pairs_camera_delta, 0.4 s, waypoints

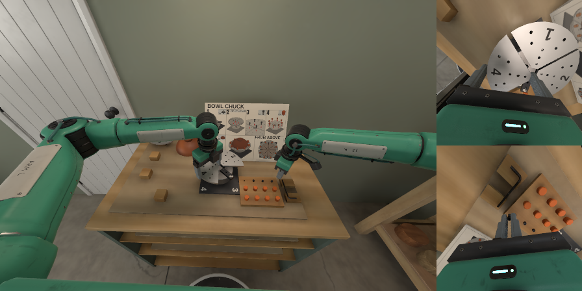R 271 127 634, 0 74 67, -66 50 -56, 8. L -38 96 600, -1 75 66, 72 -45 52, 95. Base. Camera 604, 0 -75 -67

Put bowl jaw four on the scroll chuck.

R: position x=-1 y=+0 z=-1 rotation rx=+0.1 ry=+0.0 rz=-0.1 grip=-8 | L: position x=+2 y=+0 z=+1 rotation rx=+0.1 ry=+0.6 rz=+0.0 grip=-9 | base forward=+0 left=+0 turn_left=+0.0
